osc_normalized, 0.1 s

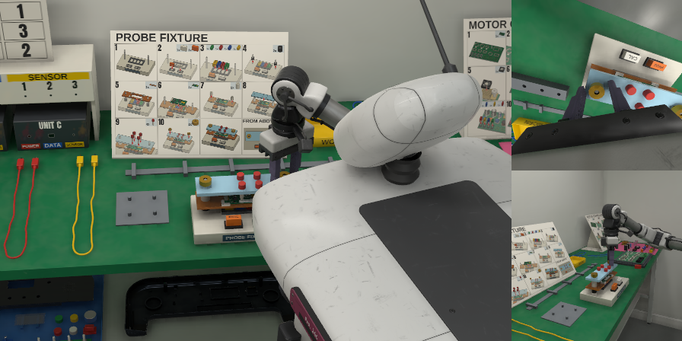R 681 -64 108, 0 0 -100, -26 97 0, 41. Camera -642 568 1205, 74 -32 -60, -37 -93 3

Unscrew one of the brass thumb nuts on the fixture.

[0.000, 0.000, 0.000, 0.001, 0.000, -0.041, 0.25]
